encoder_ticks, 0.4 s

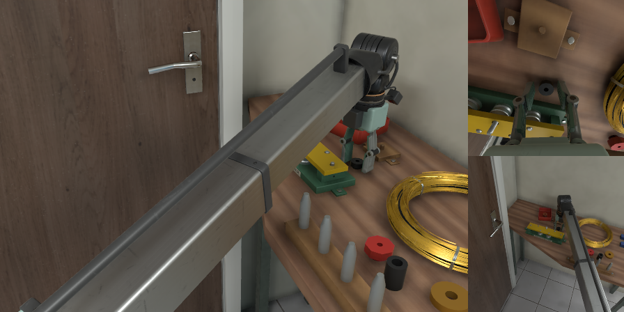R joints -31 101 275 276 0 -101 -167, 903 509 18, 0 0 -100, 31 -95 0, 42. Torso joints 415. Base. Camera 355 -196 519, 31 81 -50, 93 -36 0
1698,3196,275,276,2051,899,143,42,415,0,0,2048

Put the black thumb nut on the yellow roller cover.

1698,3196,275,276,2051,899,143,2,415,0,0,2048
